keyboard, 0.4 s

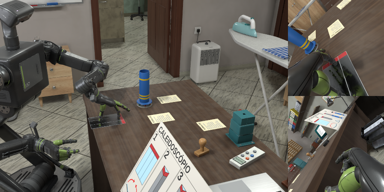R -312 818 1163, 95 5 31, 31 0 -95, 43, tips 15 7 125, 15 86 126, 6 43 74, -10 40 66, -21 39 60. L -175 782 1350, 2 100 1, -93 2 -36, 96, tips 11 -1 124, 21 -93 125, 5 -153 102, -18 -145 98, -39 -123 85. Base. Camera 796, 0 44 90, 100 0 0

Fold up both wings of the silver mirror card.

L> d4 s66 x1
